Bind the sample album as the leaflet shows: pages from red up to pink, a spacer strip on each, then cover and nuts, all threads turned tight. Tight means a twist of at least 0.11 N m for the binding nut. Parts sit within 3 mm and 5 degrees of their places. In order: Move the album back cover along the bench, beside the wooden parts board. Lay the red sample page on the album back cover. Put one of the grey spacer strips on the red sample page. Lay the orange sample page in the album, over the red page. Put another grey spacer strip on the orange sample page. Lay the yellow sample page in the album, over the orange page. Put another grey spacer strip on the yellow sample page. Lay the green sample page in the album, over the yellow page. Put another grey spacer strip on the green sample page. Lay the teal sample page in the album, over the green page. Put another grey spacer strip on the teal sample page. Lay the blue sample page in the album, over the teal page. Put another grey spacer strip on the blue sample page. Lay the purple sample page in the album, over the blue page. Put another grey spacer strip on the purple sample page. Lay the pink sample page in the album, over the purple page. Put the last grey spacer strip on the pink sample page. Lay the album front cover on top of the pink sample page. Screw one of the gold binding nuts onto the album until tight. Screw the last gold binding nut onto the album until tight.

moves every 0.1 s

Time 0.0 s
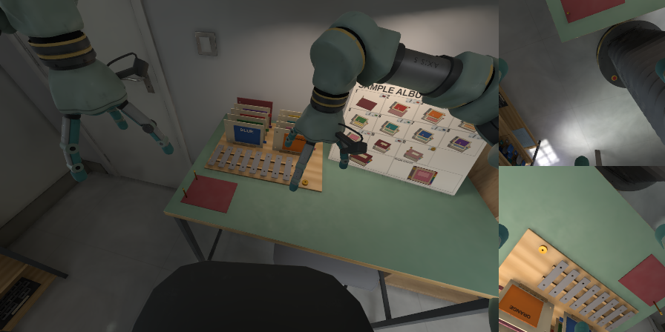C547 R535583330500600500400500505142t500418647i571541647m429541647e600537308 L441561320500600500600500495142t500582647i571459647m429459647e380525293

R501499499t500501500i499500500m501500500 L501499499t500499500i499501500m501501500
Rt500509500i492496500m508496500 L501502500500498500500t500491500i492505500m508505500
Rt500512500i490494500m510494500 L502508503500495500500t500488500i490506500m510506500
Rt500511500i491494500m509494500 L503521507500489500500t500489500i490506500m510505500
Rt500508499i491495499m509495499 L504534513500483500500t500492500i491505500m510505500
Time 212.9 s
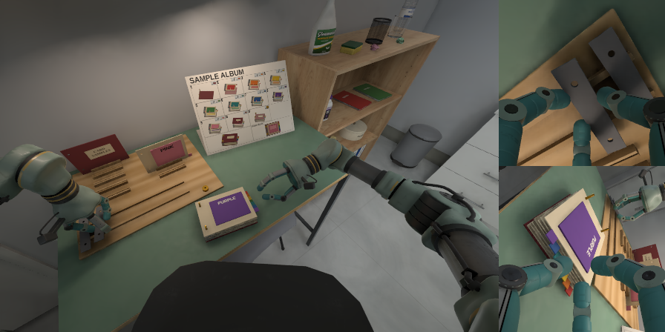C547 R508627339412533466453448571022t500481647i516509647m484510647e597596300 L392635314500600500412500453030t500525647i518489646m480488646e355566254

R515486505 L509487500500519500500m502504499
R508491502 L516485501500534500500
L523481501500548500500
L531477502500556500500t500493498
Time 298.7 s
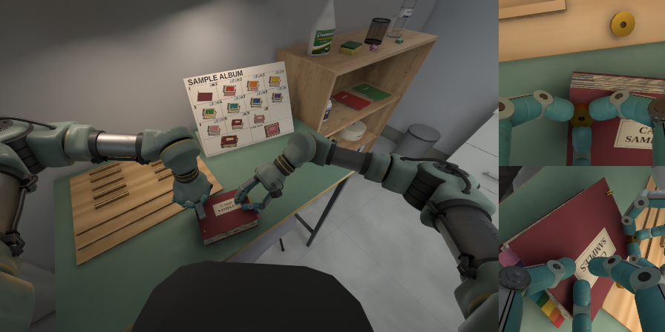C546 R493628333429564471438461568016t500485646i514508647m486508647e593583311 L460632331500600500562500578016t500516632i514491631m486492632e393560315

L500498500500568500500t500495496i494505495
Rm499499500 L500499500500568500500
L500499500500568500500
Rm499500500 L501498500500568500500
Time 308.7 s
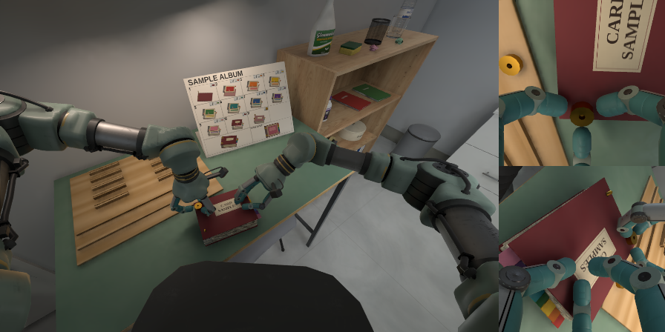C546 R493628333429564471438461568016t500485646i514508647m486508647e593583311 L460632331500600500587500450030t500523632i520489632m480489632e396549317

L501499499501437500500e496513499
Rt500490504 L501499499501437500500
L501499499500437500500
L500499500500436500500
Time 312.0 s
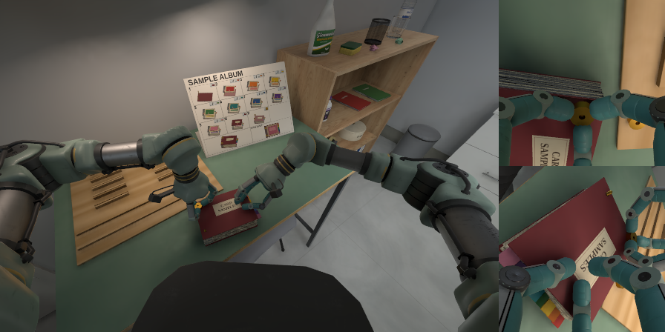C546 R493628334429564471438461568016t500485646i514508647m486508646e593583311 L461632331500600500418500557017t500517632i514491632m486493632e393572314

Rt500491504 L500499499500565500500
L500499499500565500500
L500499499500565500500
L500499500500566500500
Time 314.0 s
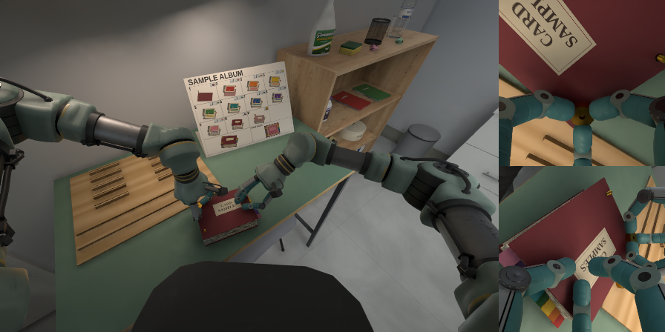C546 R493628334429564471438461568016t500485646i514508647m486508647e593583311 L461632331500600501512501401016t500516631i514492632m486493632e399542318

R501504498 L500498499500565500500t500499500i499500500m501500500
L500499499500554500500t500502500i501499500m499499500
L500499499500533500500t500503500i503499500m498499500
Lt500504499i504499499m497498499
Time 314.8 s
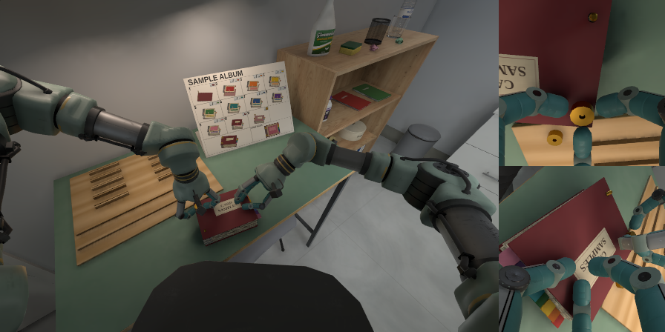C546 R493628333429564471438461568016t500484646i514508647m486508647e593583311 L461632331500600500446500416030t500523632i519489632m480489632e401538318

Rt500491504 L500499499500489500500
L500499499500475500500
L500499499500458500500
L501499499500445500500
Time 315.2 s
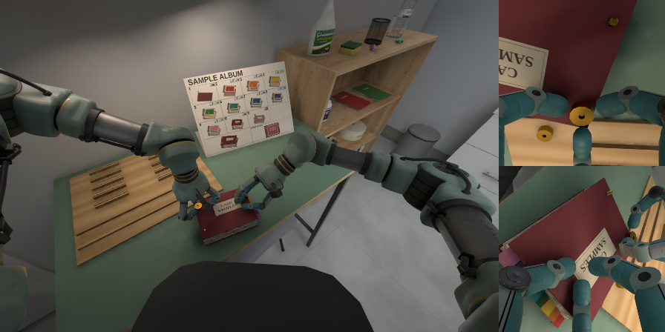C546 R493628333429564471438461568016t500485646i514508647m486508647e593583311 L460632331500600500470500405030t500523632i520489632m480489632e400540318

L500499499500438500500
L500499499500436500500
L500499500500436500500
L500499499500436500500
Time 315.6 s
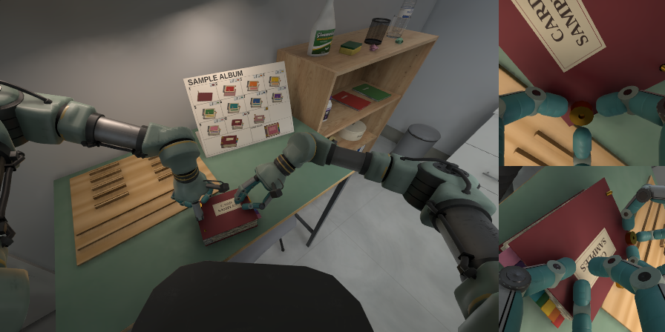C546 R493628333429564471438461568016t500485646i514508647m486508647e593583311 L460632331500600500544500410030t500523632i520489632m480489632e398545317

L500499499500437500500
L500499499500436500500
L500499499501436500500
L501499499501436500500e496513499
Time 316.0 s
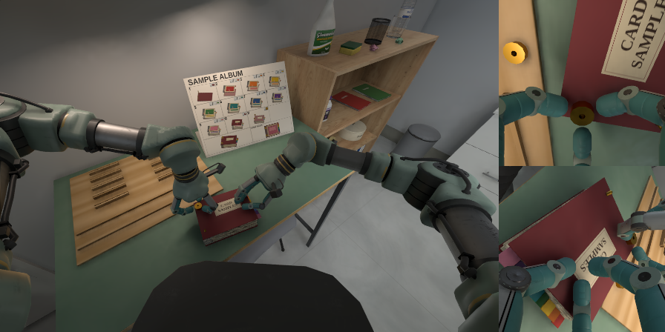C546 R493628333429564471438461568016t500485646i514508647m486508647e593583311 L460632331500600500594500467030t500523632i520489632m480489632e396550317

L501499499501437500500
L501499500500437500500
L500499499500436500500
L500499499500436499500
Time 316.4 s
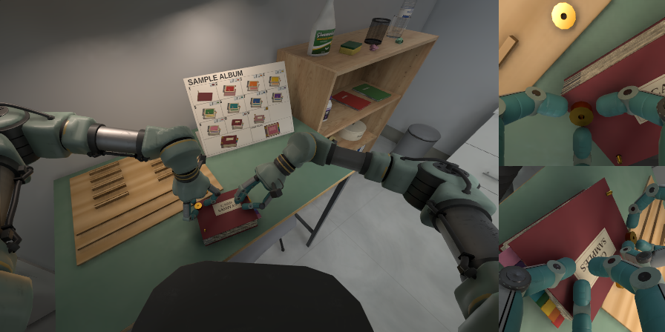C546 R493628333429564471438461568016t500485646i514508647m486508647e593583311 L461631331500600500591500542030t500523632i520489632m480489632e394555316

L500499499501436500500
L500499499500436500500
L501499499500436500500
L500499500500436500500
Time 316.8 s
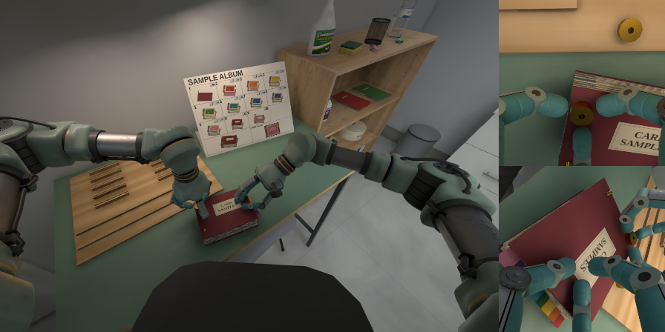C546 R493628333429564471438461568016t500485646i514508647m486508647e593583311 L461631331500600500544500590030t500523632i520489632m480489632e393561315

L500500499500437500500
L500500499500437500500
L501499499500437500500
L501499499500436500500
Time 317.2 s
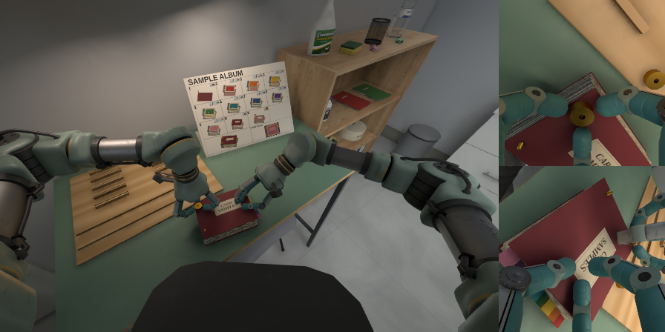C546 R493628333429564471438461568016t500485646i514508647m486508647e593583311 L461632331500600500460500592030t500523632i520489632m480489632e393568314

Rt500491503 L500499500500436500500
Rm497500500 L500499499500436500500
L500499499500436500500
L501499499500436500500t500494500i496502500m504502500
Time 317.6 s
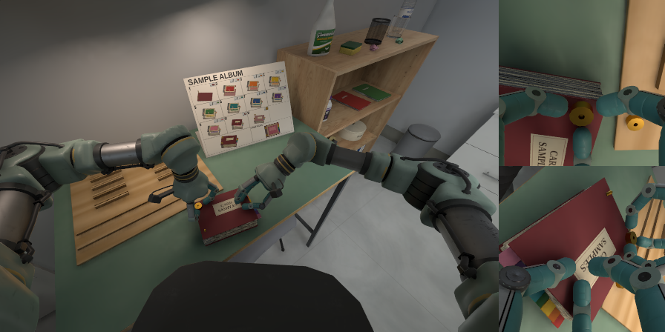C546 R493628333429564471438461568016t500485646i514508647m486508646e593583311 L460631331500600500411500546030t500523632i520489632m480489632e393574313

L501499499500436500500e503516498
L500499499500448500500m504502500
Rm498500501 L500499499500469500500t500496500i496502500m504502500
Lt500501500i500501500m501500500
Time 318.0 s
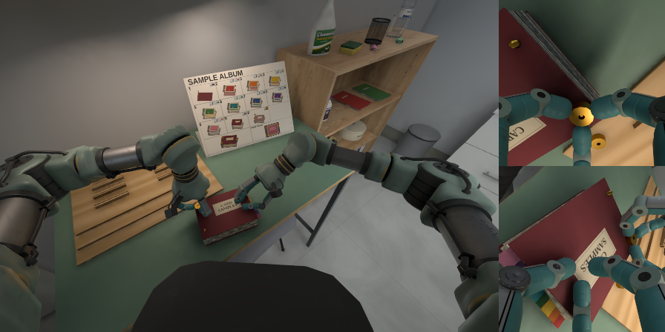C546 R493628333429564471438461568016t500485646i514508647m486508646e593583311 L460631331500600500404500474020t500517633i516491632m484491633e393579312

Lt500499499i497502499m503502498
Lt500497497i494503496m506504496
Lt500494496i492504494m508505494
Rm498500502 L500499499500512500500i493503495m507504495
L500499499500533500500t500494497i492504496m507504496
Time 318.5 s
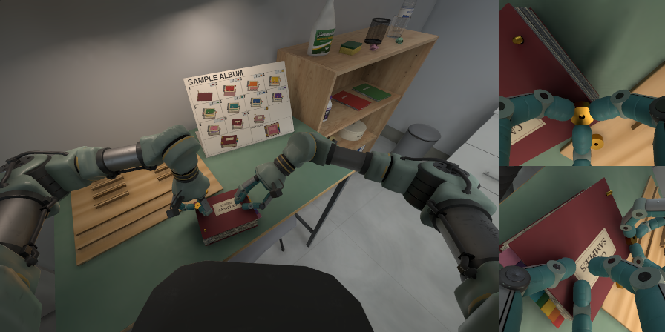C546 R493628333429564471438461568016t500485646i514508647m486508646e593583311 L461631331500600500404500472017t500516631i514492631m486492631e393579312

L500499500501553500500
L500499500501563500500i493505496
L500499500501565501500m508503496
L501499500500565501500i494506496
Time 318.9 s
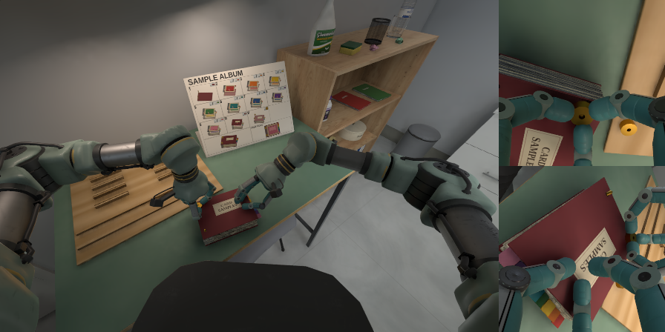C546 R493628334429564471438461568016t500485646i514508647m486508647e593583311 L461631331500600500405500532016t500516631i513491631m485493631e392573313

R501505499 L501499500500565501500
Rm497500500 L501500499500565500500
Rt500491504 L500500499500566500500
L500500499500566500500
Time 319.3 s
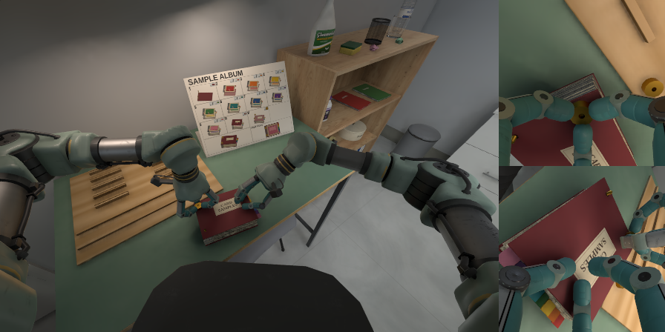C546 R493628334429564471438461568016t500485646i514508647m486508647e593583311 L461631331500600501456499590016t500516631i514491632m486493632e393566315

L500500499500566501500
Rm497499501 L500499499500565500500
Rt500490504 L500499499500565500500
L500500499500565500500
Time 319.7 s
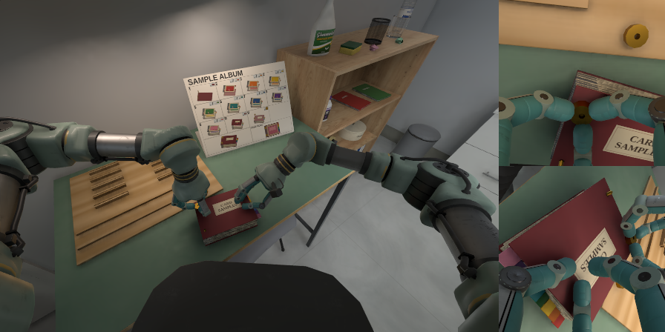C546 R493628334429564471438461568016t500485646i514508647m486508647e593583311 L460631331500600501534499594016t500516632i514491632m486493632e393560315

R501504498 L500499499500566501500i494507495m508502496
L500499499500566501500
L500500499500566501500
L500500499500565500500
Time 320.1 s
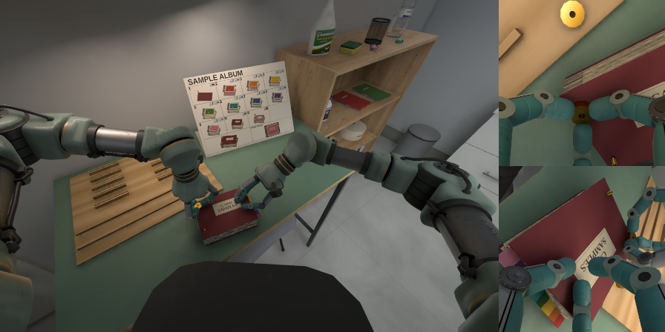C546 R493627333429564471438461568016t500485646i514508647m486508647e593583311 L460631331500600500595500532016t500516632i514492632m486493632e394554316

Rt500490503m498499500 L500500499500565500500
L500500499500565500500
L500500500500566500500e508482503
L500499500500566500500
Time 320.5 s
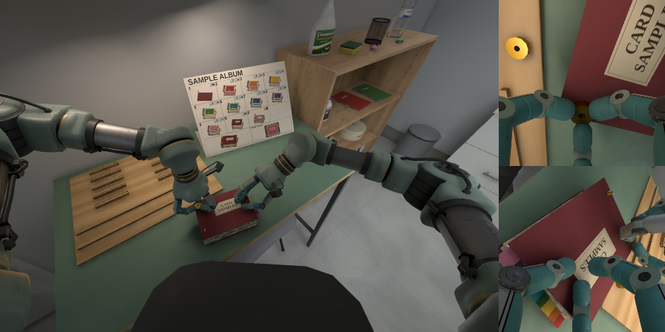C546 R493628333429564471438461568016t500485646i514508647m486508646e593583311 L460631331500600501593500464016t500516632i514492632m486493632e396549317

L500499500500566500500
Rm498499501 L501500499500565500500
L501500499500565501500
L501500499500565501500
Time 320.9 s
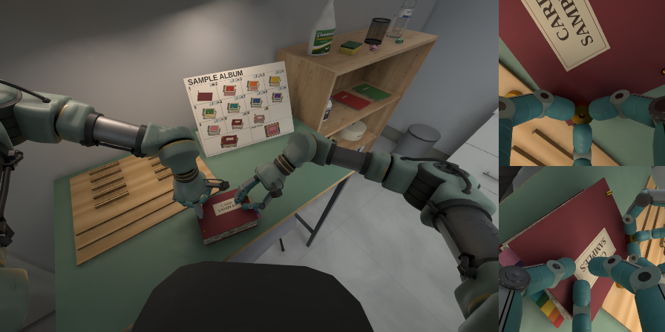C546 R493628333429564471438461568016t500484646i514508647m486508646e593583311 L460631331500600500539500408016t500516632i514492632m486492632e398543317

L500500499500566501500t500497499i497503498m504501498
L500499499500566500500t500500501i499500500m501500500
Rt500491504 L500499499500554500500t500502500i501499500m499499500
L500500499500532500500t500503500i503499500m497498500
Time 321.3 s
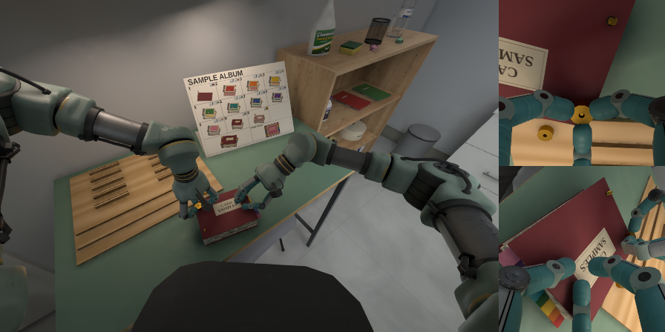C546 R493628333429564471438461568016t500484646i514508647m486508647e593583311 L460631331500600501455500411017t500517632i514491632m486492632e400538318

L500500499500513500500t500504499i504498500m496498500
Lt500505500i505498500m495497500
Li504497501m496497501
Lt500503501i503498501
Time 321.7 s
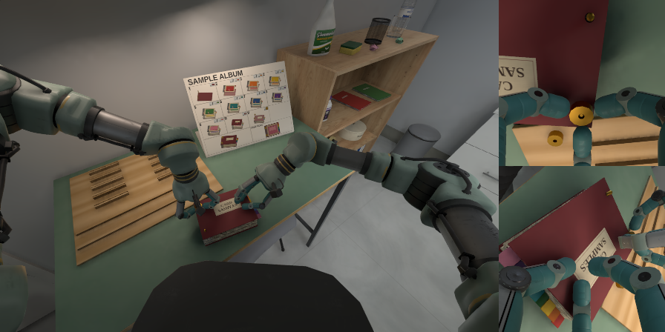C546 R493628333429564471438461568016t500485646i514508647m486508647e593583311 L460632331500600500445500417028t500522632i519489632m481489632e401537318

L501499500500496500500
L501499500500489500500
L501499499500475500500
Rm499499500 L500499499500458500500
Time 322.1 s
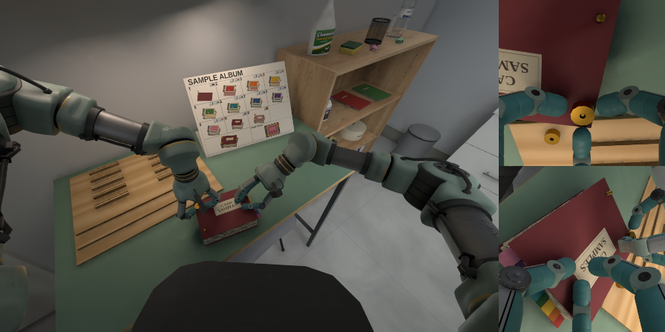C546 R493628333429564471438461568016t500485646i514508647m486508647e593583311 L461631331500600500455500411031t500523633i520488633m480488632e400538318

Rt500491503 L500499499500444500500
L500499499500438500500
L500499499500436500500
L500499499500436500500
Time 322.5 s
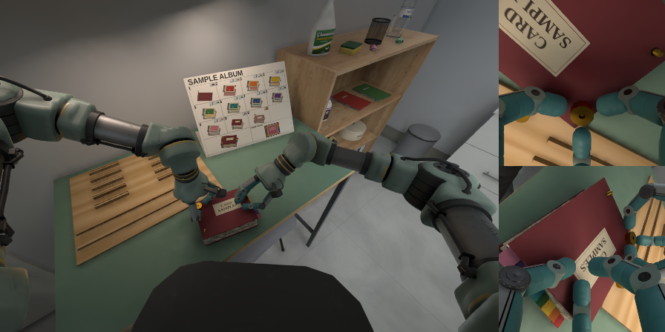C546 R493628333429564471438461568016t500485646i514508647m486508647e593583311 L461631331500600500524500403031t500523633i520488633m480488633e398543317

L500499499500436500500
L500499499500436500500
L500499499500436500500
L500499500501436500500
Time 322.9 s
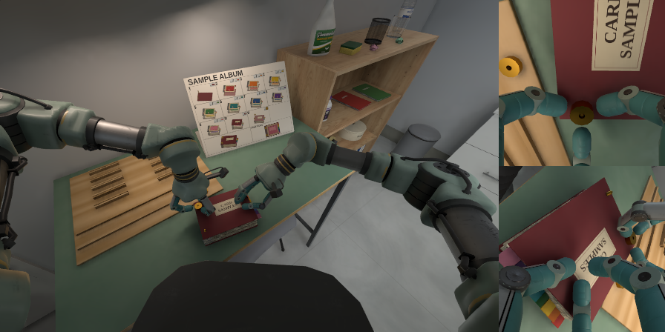C546 R493628333429564471438461568016t500485646i514508647m486508647e593583311 L460631331500600500585500448031t500523633i520488633m480488633e396548317

L501499499501436500500e496514499
L501499499501436500500
L501499499500436500500
L500499499500436500500
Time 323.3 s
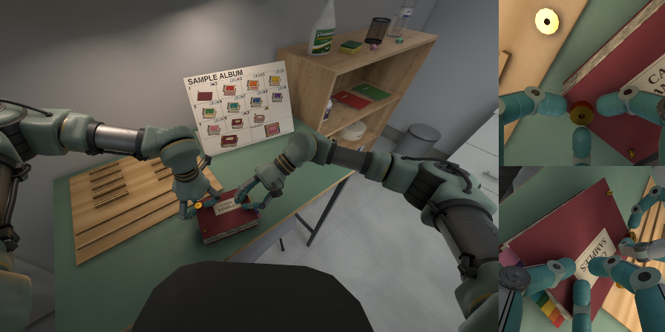C546 R493627333429564471438461568016t500485646i514508647m486508646e593583311 L461631331500600500597500523031t500523633i520488633m480488633e395553316

L500499499500436499500
L500499499500436500500
L500499499500436500500
L501499500500436500500
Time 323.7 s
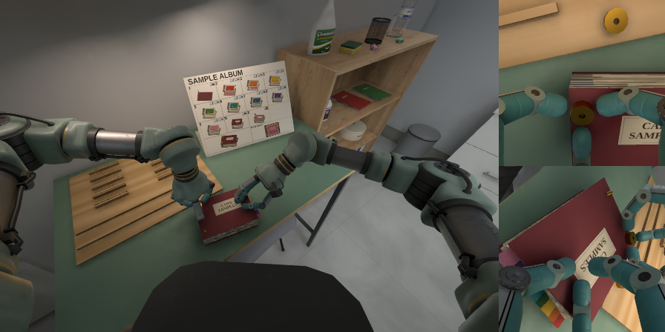C546 R493627333429564471438461568016t500485646i514508647m486508646e593583311 L460631331500600500553500585031t500523633i520488633m480488633e393559316

L501499500501436500500
Rm498500501 L501499499500436500500
L500499499500437500500
L500500499500437500500e500515498
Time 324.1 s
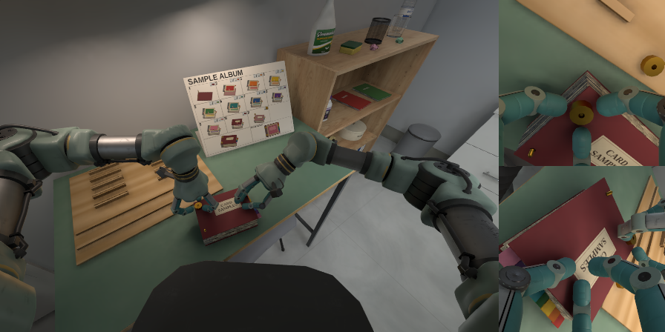C546 R493627333429564471438461568016t500485646i514508647m486508647e593583311 L461631331500600500488500599031t500523633i520488633m480488633e393565315

L500500499500436500500
L500499499500436500500
L501499499500436500500
R501505499 L500499499500436500500
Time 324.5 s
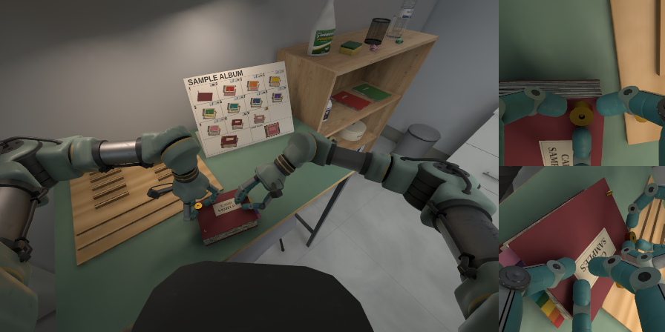C546 R493628333429564471438461568016t500485646i514508647m486508647e593583311 L460632331500600500416500555031t500523633i520488633m480488633e392571313

L501499500500436500500t500494500i493504500m507504500
L500499500500436500500i491505500m509505500
Rt500491504 L501499500500448500500t500494500i496503500m504503500
L500499499500469500500t500496500i495503500m505503500
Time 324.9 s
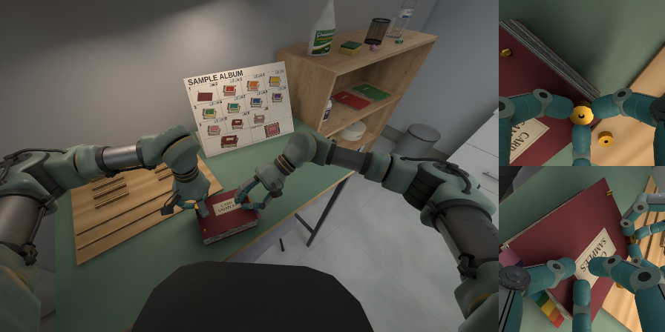C546 R493628334429564471438461568016t500485646i514508647m486508647e593583311 L461631331500600500402500482019t500518633i515492633m486491633e393578312

Lt500499500i500499499m500500499
Lt500495496i490505493m510506493
R500504499 L500500499500500500500t500489491i481510485m518511485
Lt500484487i476513478m523514478
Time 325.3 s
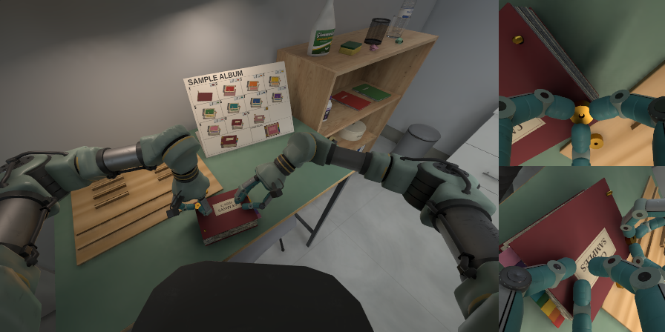C546 R493628334429564471438461568016t500485646i514508647m486508647e593583311 L460631331500600500404500472016t500516632i514492632m487492632e393579312

L500499499500512500500i477513479m523514479
Rt500491503 L500499500500533500500i478513480
L500499500500553500500
L500499500500563500500m524512479
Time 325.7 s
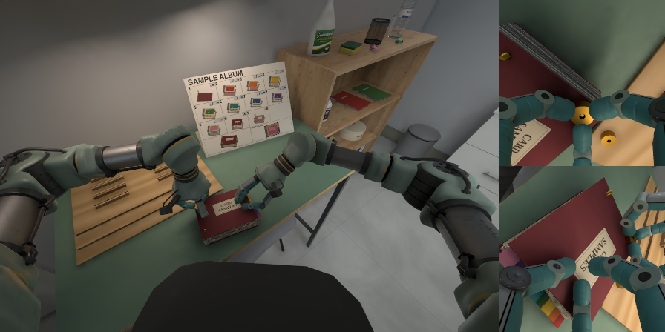C546 R493628334429564471438461568016t500485646i514508647m486508647e593583311 L461632331500600500400500503016t500516632i513492632m486492632e393576313

L500499500501566500500
Rm498500500 L500499500501567500500
L500499500500567500500
L500499500500566501500
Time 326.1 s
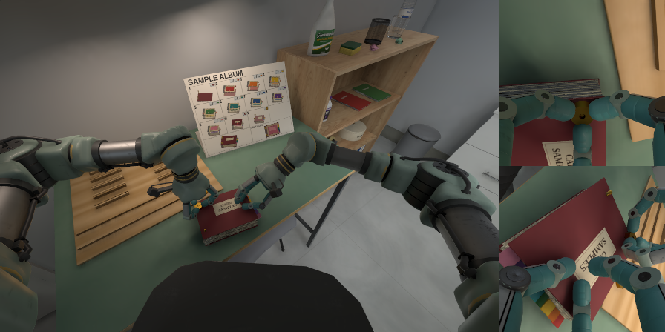C546 R493628334429564471438461568016t500485646i514508647m486508646e593583311 L460632331500600500433500575016t500516632i513492632m486492632e392569314

L500499500500566501500
L501499500500566500500
L501499500500567500500
L501499499500566500500
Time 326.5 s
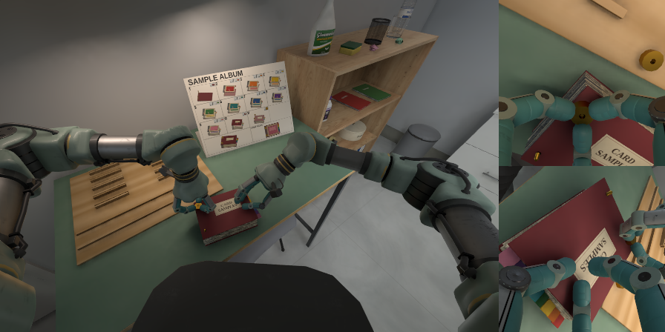C546 R493628334429564471438461568016t500485646i514508647m486508646e593583311 L460632331500600500507500600016t500516632i513492632m486492632e393563315

L501499499500567500500
Rm498500501 L501499499500566500500
R501504498 L501499499500561500500
L501499499500549500500
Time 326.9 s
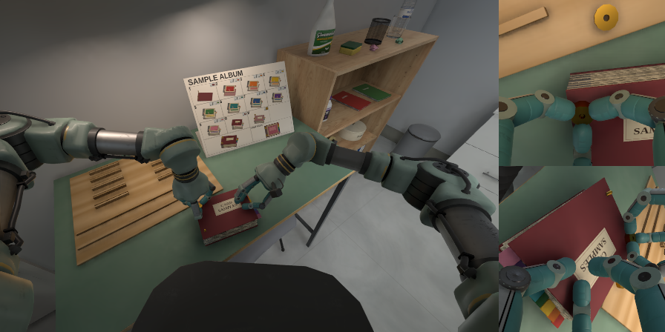C546 R493628334429564471438461568016t500485646i514508647m486508646e593583311 L461632331500600500570500571016t500516632i513492632m486492632e394557316

Re498503500 L501499499500540500500e504487503
L501499499500534500500
L500499499500533500500
L500499499500532500500
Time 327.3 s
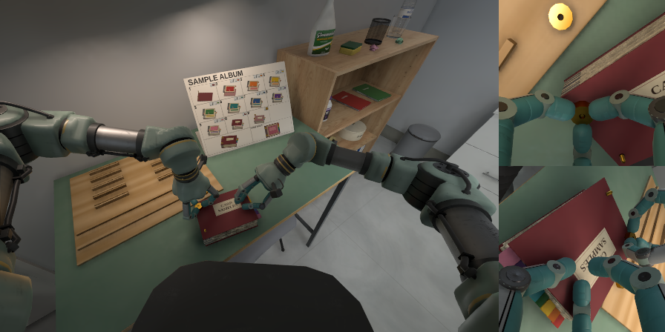C546 R493628333429564471438461568016t500485646i514508647m486508646e593583311 L461632331500600500596500529016t500516632i513492632m486492632e395553316

L500499499500532500500
L500499499501533500500
L501499499501533500500i479514481m525511479
Rm499500501 L501499499500533500500
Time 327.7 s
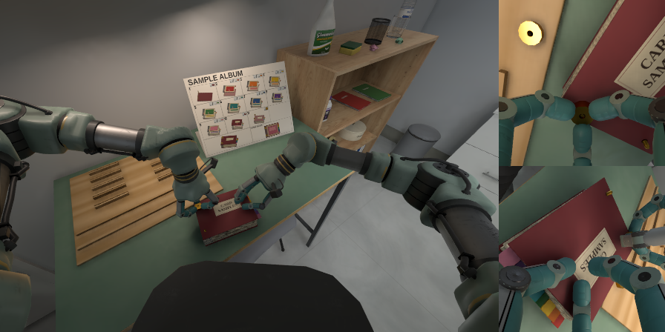C546 R493628333429564471438461568016t500485646i514508647m486508646e593583311 L460632331500600500599500484016t500516632i513492632m486492632e395550317

L500499499500532500500
L500499499500532500500
L500499499500533500500
L500499499500533501500
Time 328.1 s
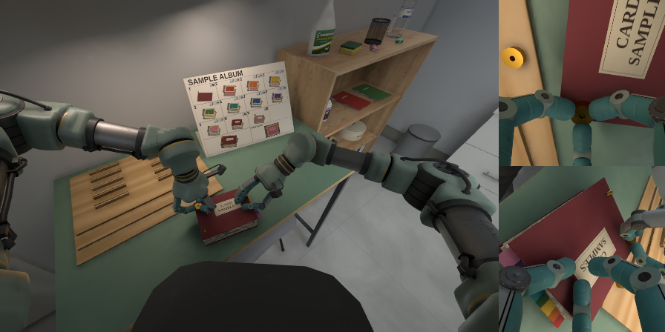C546 R493628333429564471438461568016t500485646i514508647m486508647e593583311 L460632331500600500585500447016t500516632i513492632m486492632e396548317

L500499499500537500500
L500499499500544500500
L500499499500551500500
L500499499500554500500
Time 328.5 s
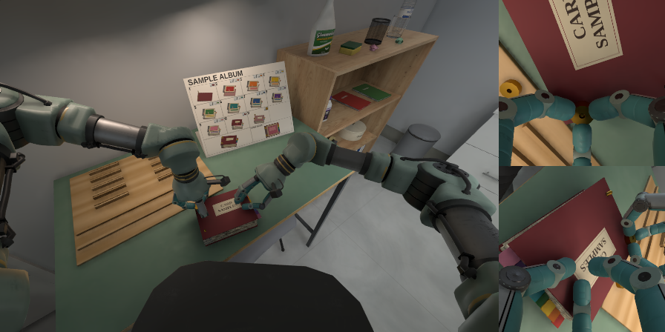C546 R493628333429564471438461568016t500485646i514508647m486508647e593583311 L460632331500600500548500412016t500516632i513492632m486492632e397544317

L500499499500555500500
Rm498500500 L500499499500555500500
L500499499500555500500
L500499499500555500500
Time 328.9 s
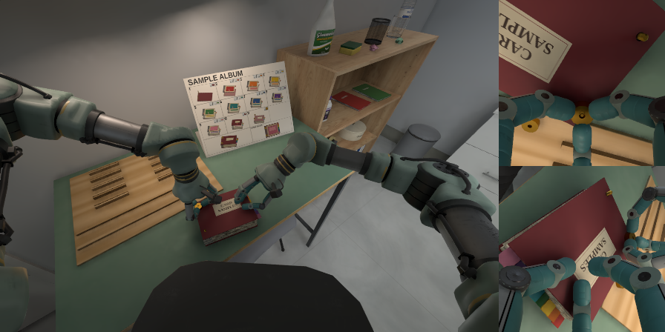C546 R493628333429564471438461568016t500485646i514508647m486508647e593583311 L461632331500600500484500401016t500516632i513492632m486492632e399540318

L500499499500545500500
L500499499500528500500
Lm525510478
hold
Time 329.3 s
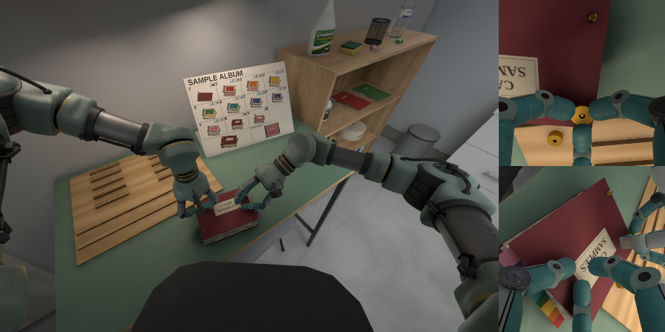C546 R493628333429564471438461568016t500485646i514508647m486508646e593583311 L460632331500600500446500416016t500516632i513492632m486492632e400538318

hold
Lt500489492i483512486m520509485
Lt500496498i494504496m508503496
Lt500501500i501500500m499500500
Lt500502500i502499500m498499500
Lt500504500i503498500m497498500
Lt500505500i503498500m496498500
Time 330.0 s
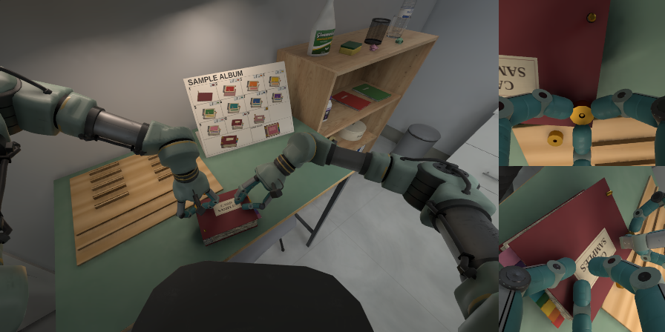C546 R493628333429564471438461568016t500485646i514508647m486508646e593583311 L460632331500600500446500416021t500519632i516491633m484491633e400538318

Lt500505500i505497500m495497500
hold
hold
hold
Rm498499501 L500499499500499500500t500501501
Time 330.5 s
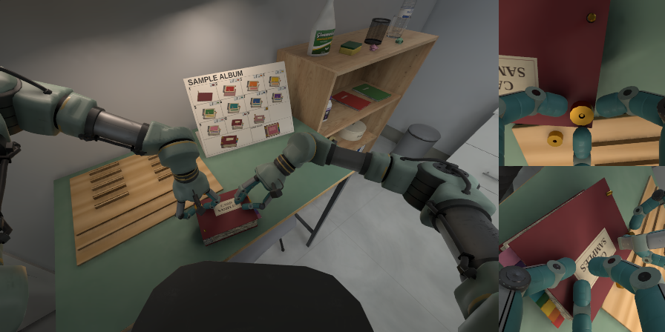C546 R493628333429564471438461568016t500485646i514508647m486508646e593583311 L460632331500600500446500416030t500523632i520488633m480488633e400538318

L500499499500493500500
L500499499500483500500
L501499499500465500500
L501499499500449500500e499509501
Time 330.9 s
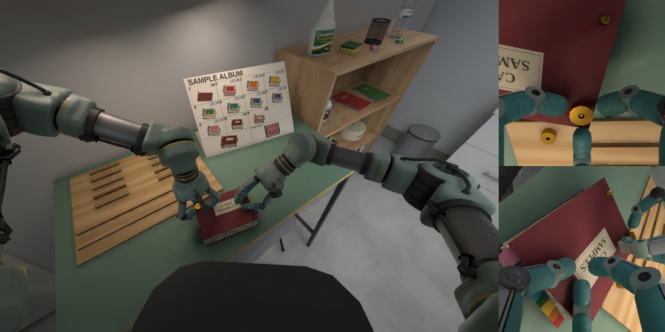C546 R493628333429564471438461568016t500485646i514508647m486508647e593583311 L460632331500600500462500408031t500524633i520488633m479488633e400539318

L501499500501439500500
L500499500500435500500
L500499499500434500500
R501505498 L499499499500433500500
